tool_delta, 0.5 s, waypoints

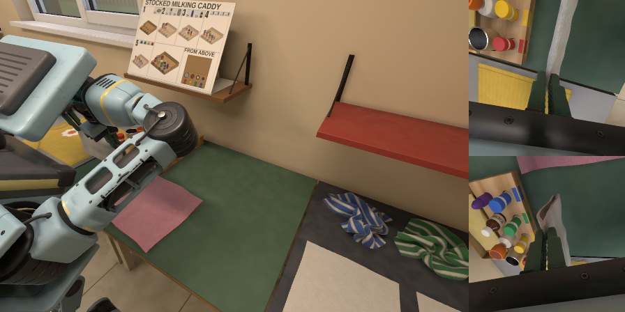R -392 418 648, 0 95 30, -48 27 -84, 4. L -576 416 755, 27 95 15, -49 27 -83, 6. Base. Camera 607, 3 57 82, 100 -5 0

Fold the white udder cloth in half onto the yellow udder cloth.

R498455471527497496496 L507455472526502504501 B500500500
